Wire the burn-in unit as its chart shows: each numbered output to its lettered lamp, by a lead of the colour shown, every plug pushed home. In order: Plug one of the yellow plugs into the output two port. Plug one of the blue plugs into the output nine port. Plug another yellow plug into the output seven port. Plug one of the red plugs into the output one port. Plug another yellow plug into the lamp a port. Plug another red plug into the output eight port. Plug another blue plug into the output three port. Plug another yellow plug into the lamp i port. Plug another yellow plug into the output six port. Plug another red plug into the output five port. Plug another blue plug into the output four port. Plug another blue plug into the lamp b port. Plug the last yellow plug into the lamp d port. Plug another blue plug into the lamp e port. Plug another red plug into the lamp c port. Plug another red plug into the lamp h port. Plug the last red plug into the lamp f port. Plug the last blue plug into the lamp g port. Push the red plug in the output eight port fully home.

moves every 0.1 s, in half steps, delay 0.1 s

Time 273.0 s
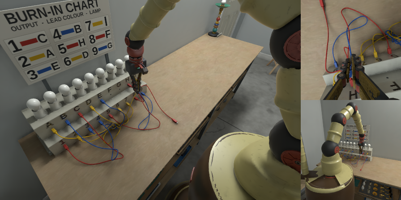C544 R485637407500600501422501438003e537496348

R435524515500480502500
R458518521
R481508516
hold
R491492517504500504500
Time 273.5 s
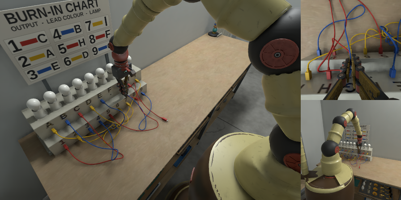C544 R470643408501600499434500425003e527506351

hold
hold
hold
hold
hold
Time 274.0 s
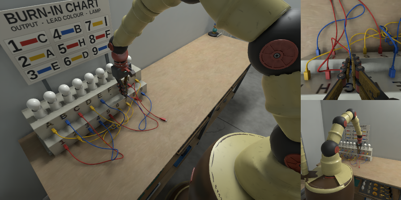C544 R470643408501600499434500424003e527506351

hold
hold
hold
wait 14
R504488504
R517484493
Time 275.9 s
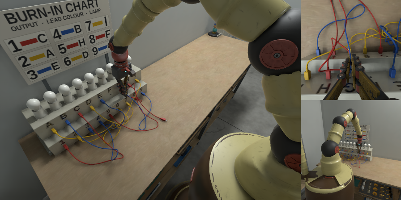C544 R470643408501600499434500425003e527506351

R536476479
R551472468502502500500
R561462471500508500500
R564460479500518500500
R566464498498530500500
